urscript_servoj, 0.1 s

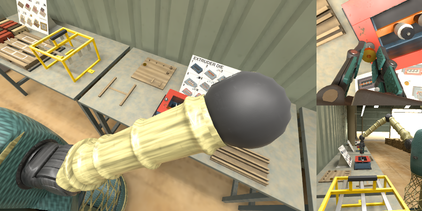R joints 167 46 -31 98 -39 -50 -145, 534 -762 163, 0 0 -100, 81 58 0, 25. Torso joints 650. Base. Camera 28 -498 863, 57 8 -82, 21 -98 5
servoj([2.9181, 0.7984, -0.5491, 1.7095, -0.6804, -0.8679, -2.5379])
rq_move(198)
set_torso([0.650])
set_base([0.000, 0.000, 0.0000])

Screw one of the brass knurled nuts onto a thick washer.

servoj([2.9149, 0.7987, -0.5479, 1.7120, -0.6813, -0.8636, -2.5352])
rq_move(255)
set_base([0.000, 0.000, -0.0003])
